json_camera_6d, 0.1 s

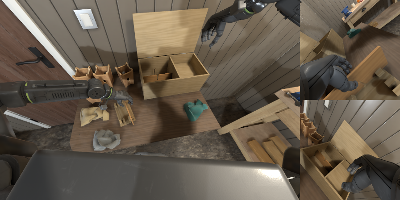R 230 -232 396, 0 53 84, -35 -79 50, 30, tips 13 18 104, 17 61 105, 4 61 105, -11 61 102, -23 63 92. L -143 25 597, 0 54 84, -93 31 -19, 31, tips 13 -21 105, 20 -71 105, 5 -58 105, -8 -34 55, -18 -33 50. Base. Head 3 57. Camera 611, 0 -54 -84
{"right": {"position": [0.230, -0.232, 0.396], "rotation": [-0.937, 0.295, -0.189, -0.350, -0.792, 0.501], "gripper": 0.030, "thumb": [0.013, 0.018, 0.104], "index": [0.017, 0.061, 0.105], "middle": [0.004, 0.061, 0.105], "ring": [-0.011, 0.061, 0.102], "little": [-0.023, 0.063, 0.092]}, "left": {"position": [-0.143, 0.025, 0.597], "rotation": [0.361, 0.786, -0.501, -0.932, 0.305, -0.193], "gripper": 0.031, "thumb": [0.013, -0.021, 0.105], "index": [0.020, -0.071, 0.105], "middle": [0.005, -0.058, 0.105], "ring": [-0.008, -0.034, 0.055], "little": [-0.018, -0.033, 0.050]}, "base": [0.000, 0.000, 0.000], "head": [0.051, 1.002]}

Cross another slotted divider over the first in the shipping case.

{"right": {"position": [0.230, -0.232, 0.396], "rotation": [-0.937, 0.295, -0.189, -0.350, -0.792, 0.500], "gripper": 0.030, "thumb": [0.013, 0.018, 0.104], "index": [0.017, 0.061, 0.105], "middle": [0.004, 0.061, 0.105], "ring": [-0.011, 0.061, 0.102], "little": [-0.024, 0.063, 0.092]}, "left": {"position": [-0.143, 0.025, 0.598], "rotation": [0.362, 0.786, -0.501, -0.932, 0.305, -0.194], "gripper": 0.025, "thumb": [0.013, -0.021, 0.105], "index": [0.020, -0.059, 0.105], "middle": [0.005, -0.058, 0.105], "ring": [-0.008, -0.034, 0.055], "little": [-0.018, -0.032, 0.050]}, "base": [0.000, 0.000, 0.000], "head": [0.051, 1.001]}
